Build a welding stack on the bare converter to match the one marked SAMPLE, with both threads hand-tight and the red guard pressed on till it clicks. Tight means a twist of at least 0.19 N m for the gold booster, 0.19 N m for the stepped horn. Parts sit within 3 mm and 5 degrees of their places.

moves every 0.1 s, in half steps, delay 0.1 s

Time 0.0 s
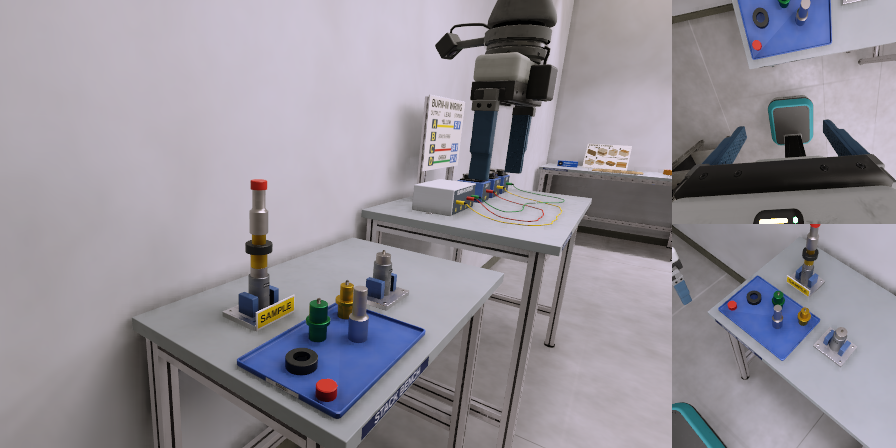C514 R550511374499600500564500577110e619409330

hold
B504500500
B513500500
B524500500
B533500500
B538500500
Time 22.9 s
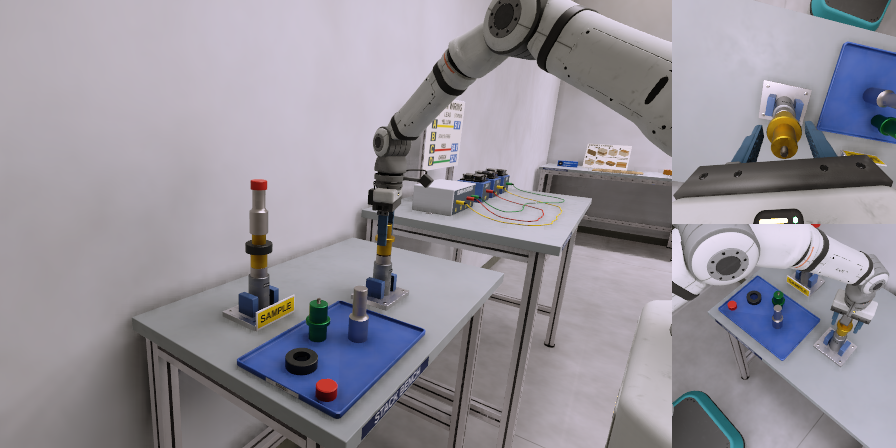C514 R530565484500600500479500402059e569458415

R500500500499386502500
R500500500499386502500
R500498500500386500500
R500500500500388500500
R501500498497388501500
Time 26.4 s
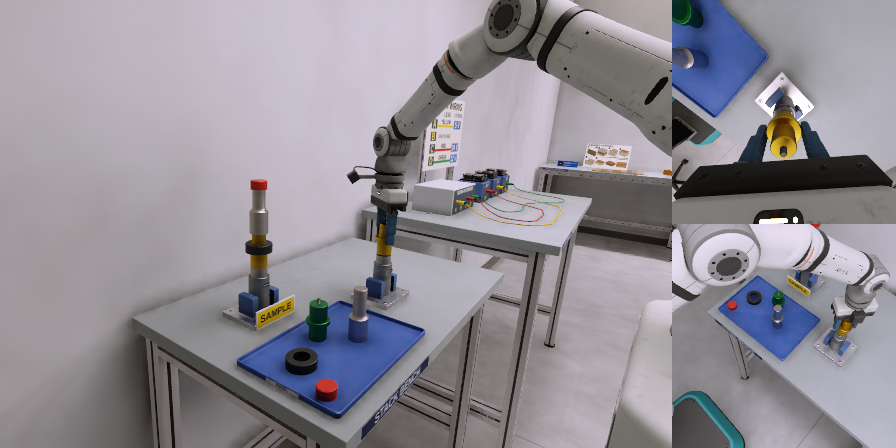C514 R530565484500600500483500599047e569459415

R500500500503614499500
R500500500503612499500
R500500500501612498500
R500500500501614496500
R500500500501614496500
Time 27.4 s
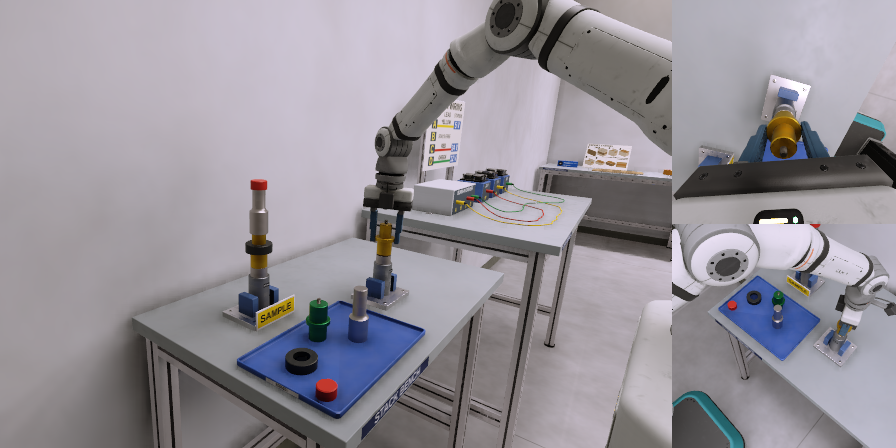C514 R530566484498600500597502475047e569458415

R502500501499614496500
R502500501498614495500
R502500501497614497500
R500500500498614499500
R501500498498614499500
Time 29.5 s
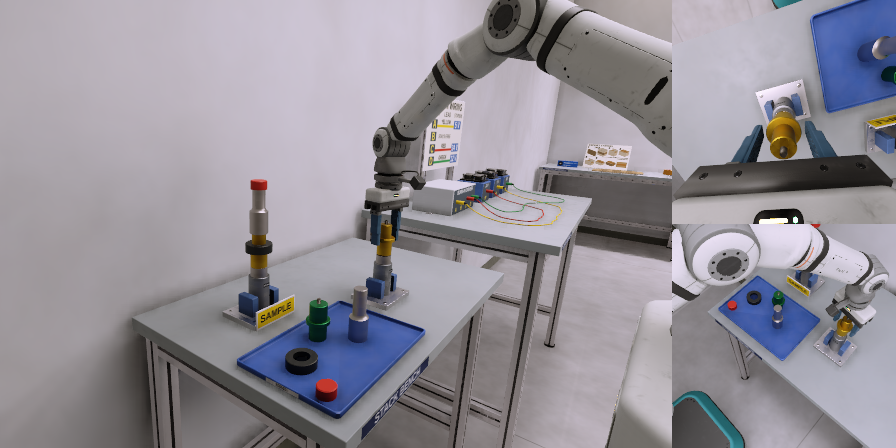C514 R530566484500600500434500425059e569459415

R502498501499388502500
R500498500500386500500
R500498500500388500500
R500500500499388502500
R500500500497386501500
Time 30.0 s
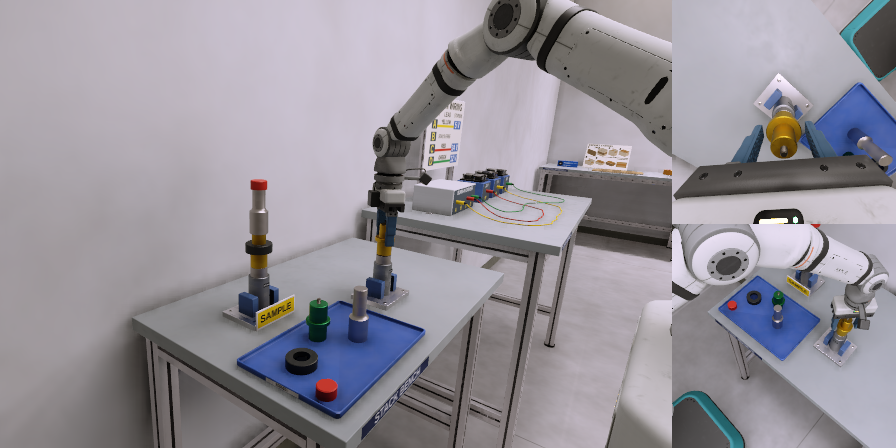C514 R530566484500600500530500405059e569459415

R500500500498386499500
R500500500500386500500
R501500498499388502500
R502498501499388502500
R500498500500386500500
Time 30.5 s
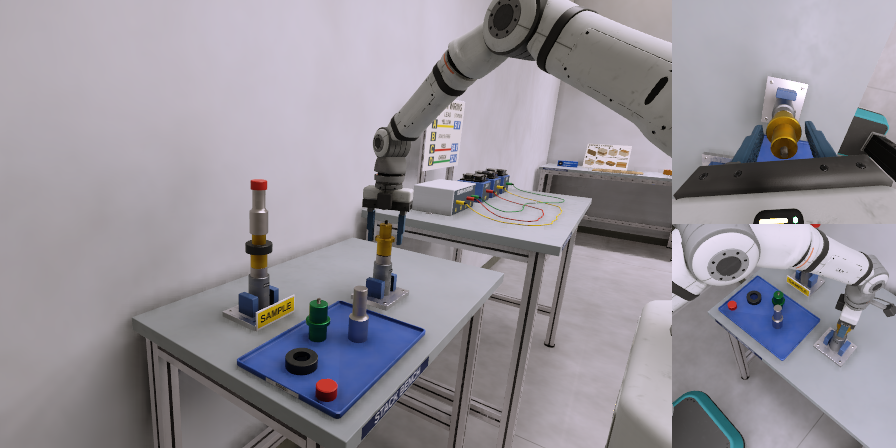C514 R530566484500600500598500478059e569459415

R500500500500386500500
R500500500498386499500
R500500500497388501500
R500500500499388502500
R501500498499386502500
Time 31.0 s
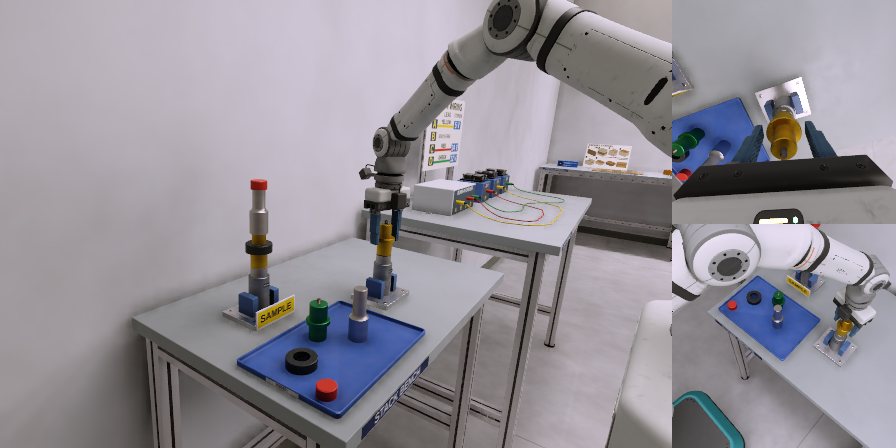C514 R530566484500600500568500574059e569459415

R500498500500386500500
R500498500500388500500
R500500500500388500500
R500500500499386502500
R500500500499386502500
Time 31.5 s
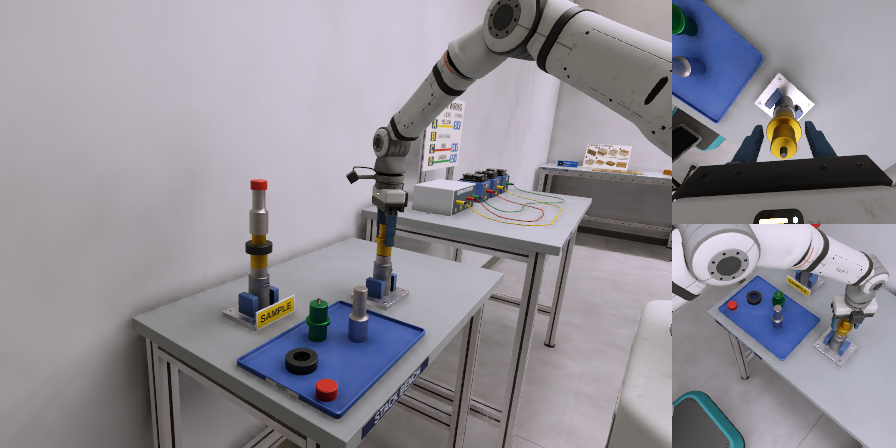C514 R530566484500600500470500596059e569459415

R500500500500386500500
R500498500500412500500
R500498500500456500500
hold
hold
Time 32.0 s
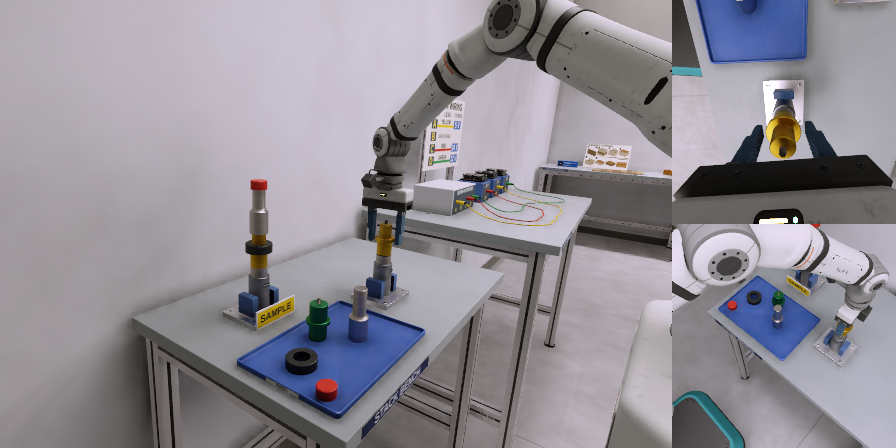C514 R530566484500600500415500552059e569459415

R500500500500502500460
R500500500500500500460
R501500498500500500460
R501500498500500500460
R500500500500500500490
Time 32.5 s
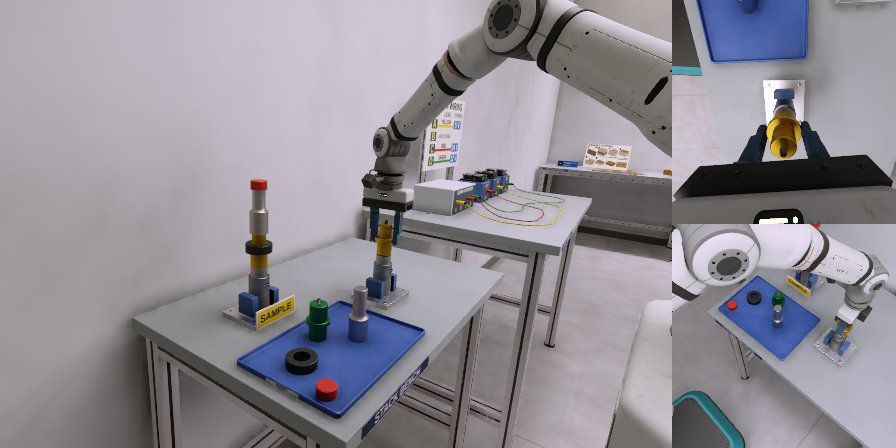C514 R530566484500600500415500552047e569459415

R500500500500500500490
R500500500500526500490
R500500500500570500500
R500500500500602500500
R500500500501612498500
R500500500501612498500
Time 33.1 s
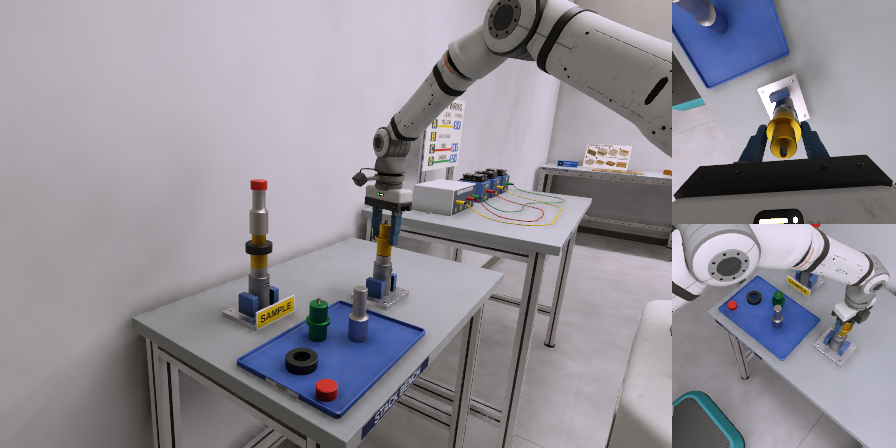C514 R530566484500600500445500583047e569459415

R500500500501612498500
R500500500501614498500
R500500500501614498500
R500500500501614498500
R500500500501614498500
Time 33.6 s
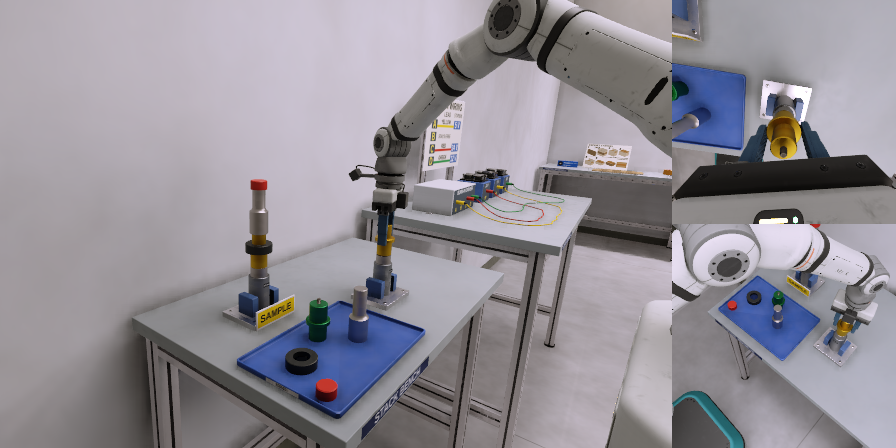C514 R530566484499600499544501590047e569459415

R500500500501612496500
R500500500501612496500
R500500500501614496500
R500500500501614496500
R500500500501614496500
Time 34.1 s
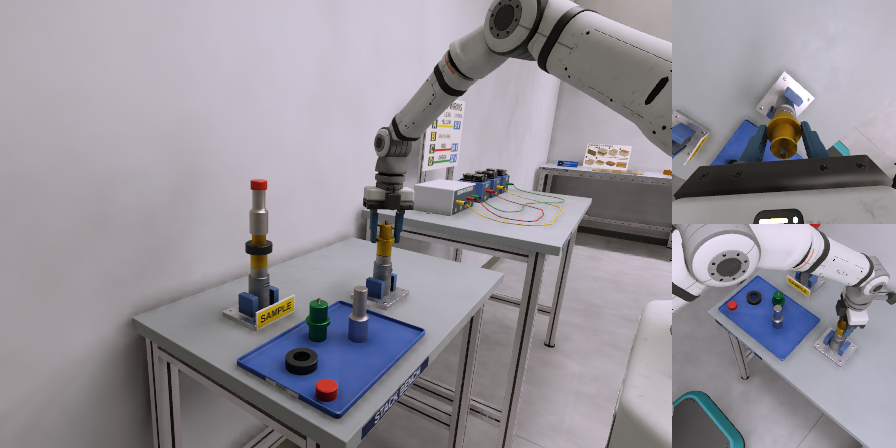C514 R530566484498600499600502507047e569459415

R500500500499614496500
R500500500499612496500
R500500500499612496500
R500500500498614495500
R500500500497614497500
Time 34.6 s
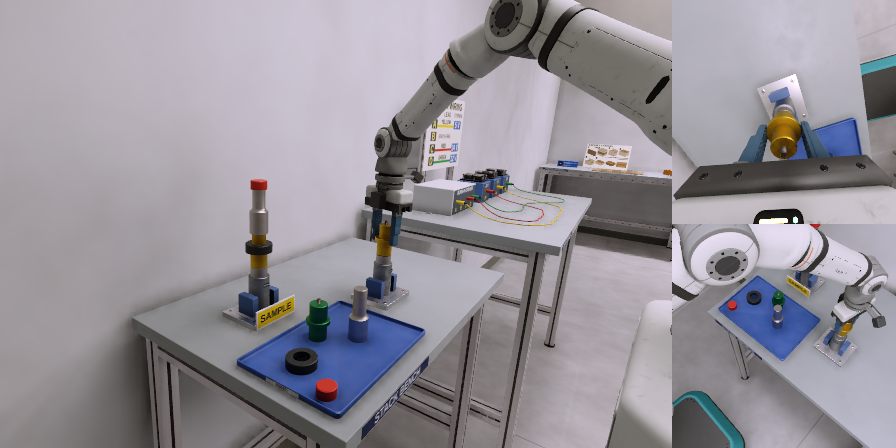C514 R530566484499600501556502417047e569458415

R500500500498614499500
R500500500498614499500
R500500500498614499500
R500500500498612499500
R500500500498588499500
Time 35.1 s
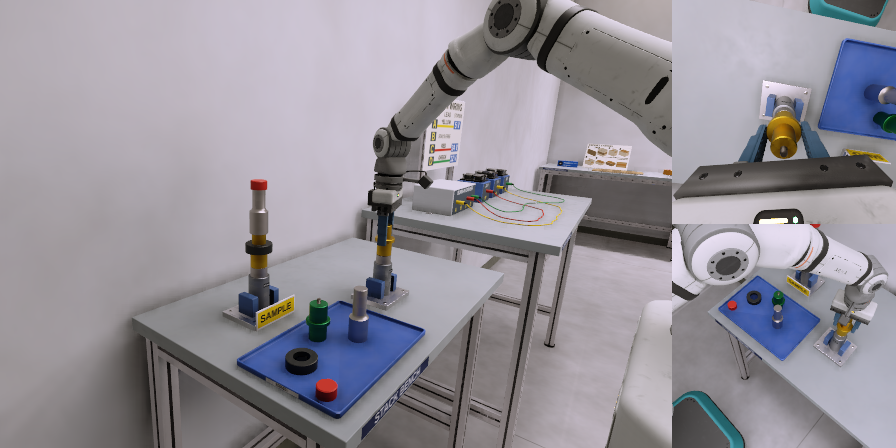C514 R530566484500600501456501410047e569459415

R500500500498544499500
hold
hold
R500500500500500500514
R500500500500500500512
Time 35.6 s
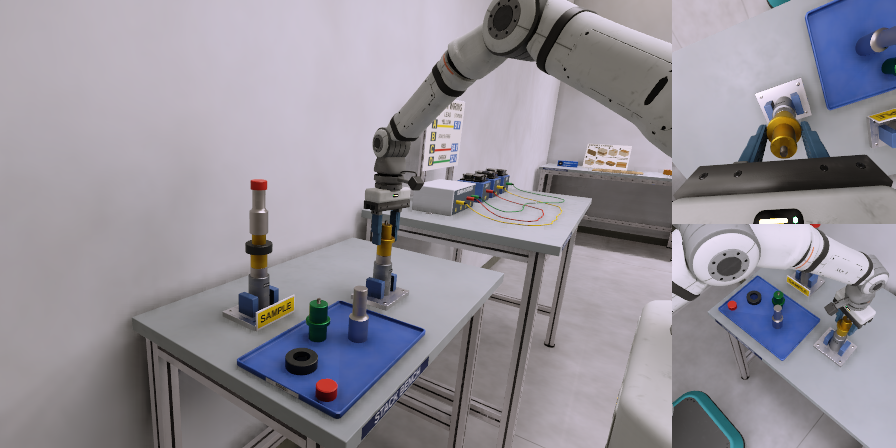C514 R530566484500600500425500434047e569459415

hold
hold
R501500498500492500500
R501500498499454502500
R500498500499414502500
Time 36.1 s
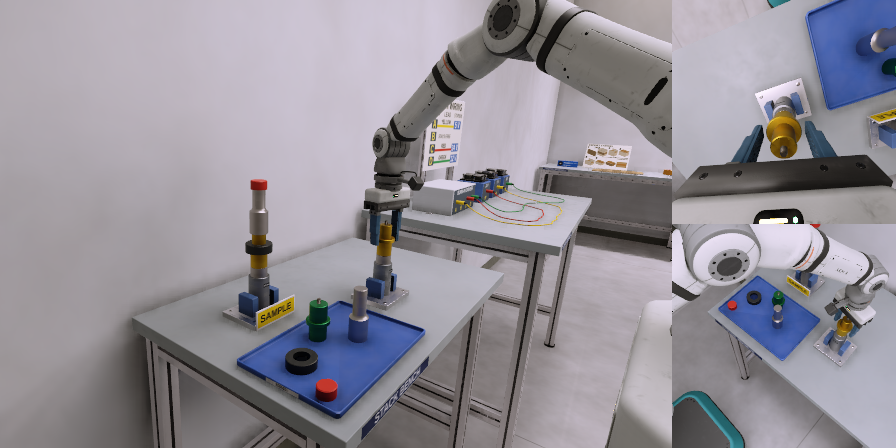C514 R530566484500600500426500433059e569459415

R500498500500394500500
R500500500500390500500
R500500500497388501500
R502500501497388501500
R500500500500388500500
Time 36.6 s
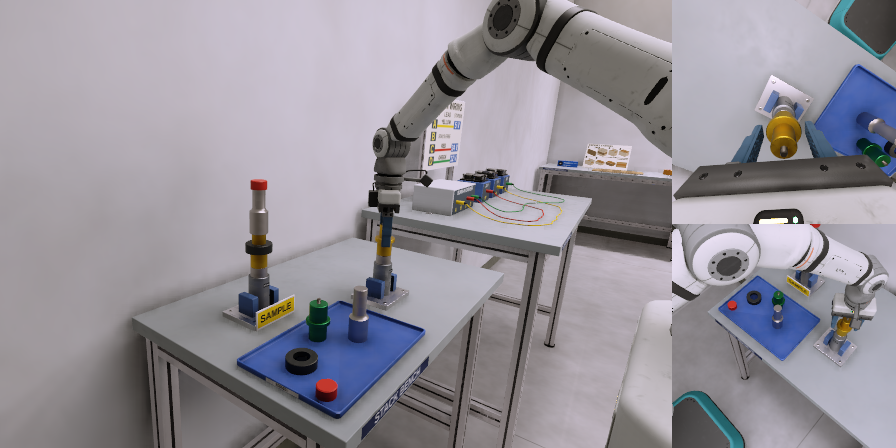C514 R530566484500600500508500400059e569459415

R501500498500388500500
R500498500499388502500
R502498501499390502500
R500498500500390500500
R498500499500388500500
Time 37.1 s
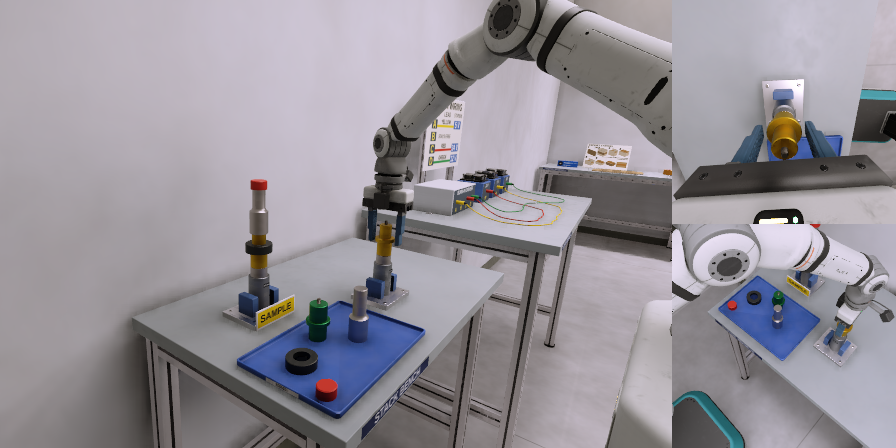C514 R530566484500600500590500456059e569459415

R500500500498388499500
R502500501498388499500
R500500500499388502500
R501500498499390502500
R500498500500390500500
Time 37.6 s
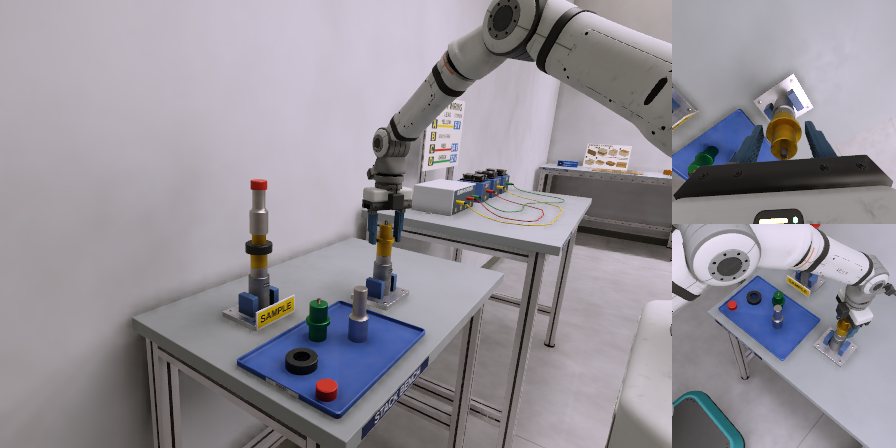C514 R530566484500600500584500554059e569459415

R500498500500388500500
R500500500498388499500
R500500500497388501500
R500500500499388502500
R501500498499390502500
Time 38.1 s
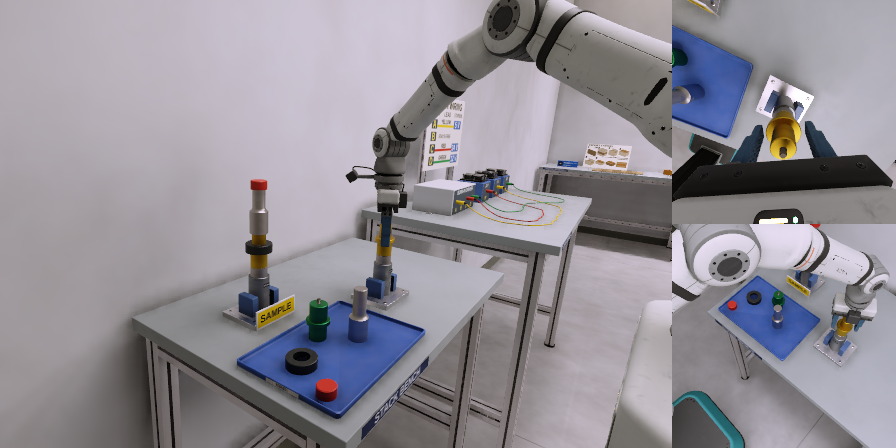C514 R530566484500600500497500600059e569459415

R501498498500390500500
R500500500500396500500
R500500500500434500500
R500500500500476500500
hold
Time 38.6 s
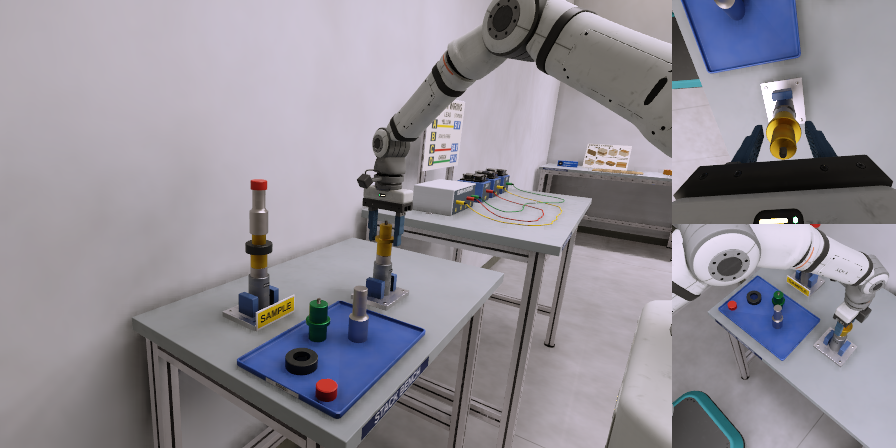C514 R530566484500600500420500560059e569459415

R500500500500500500460
R502500501500500500460
R502498501500500500460
R500498500500500500460
R498498499500500500460
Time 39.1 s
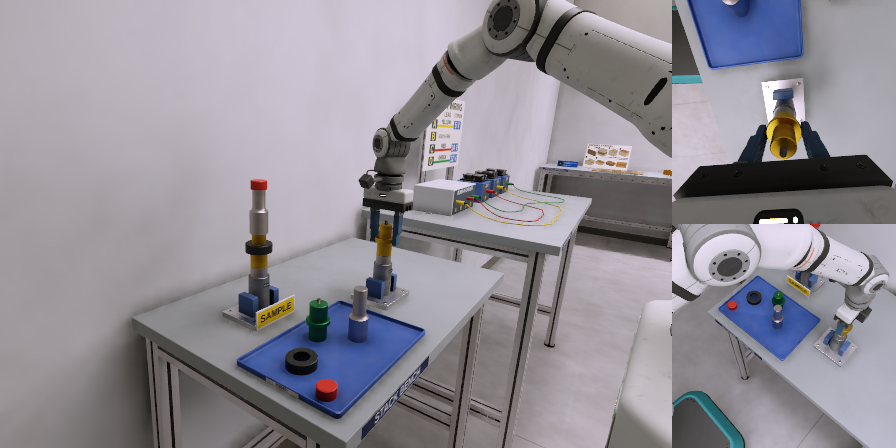C514 R530566484500600500419500559048e569459415

R498498499500500500490
R498498499500508500490
R498498499502544501490
R498498499502582501500
R498498499502602501500
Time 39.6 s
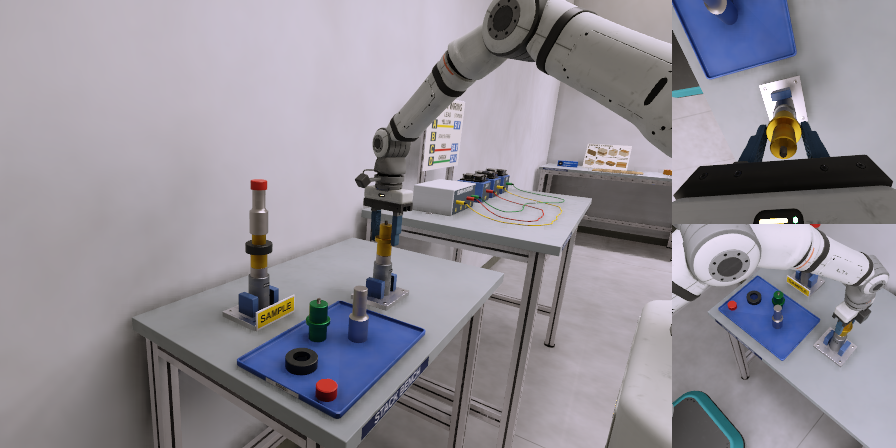C514 R530566484500600500433500575047e569459415

R498498499502606501500
R498498499503606499500
R498498499503606499500
R497498501503606499500
R499498502503606499500
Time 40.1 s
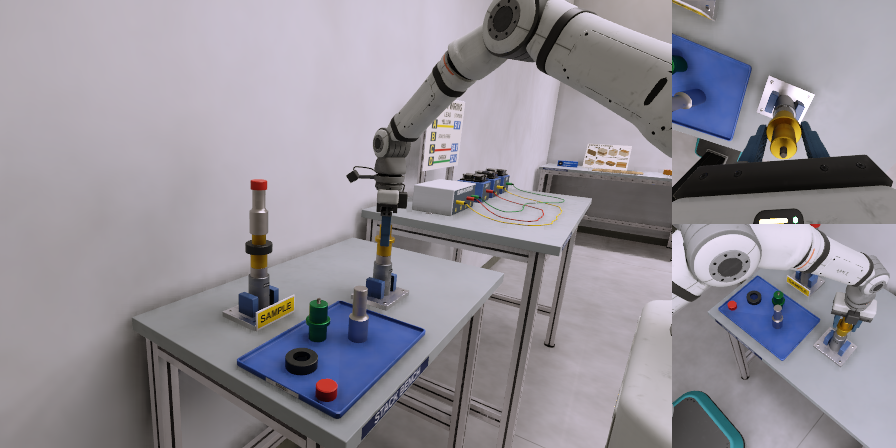C514 R530566484500600499523501597047e569459415

R499498502503606499500
R499498502503608499500
R499498502503608497500
R499498502503606497500
R499498502501606496500
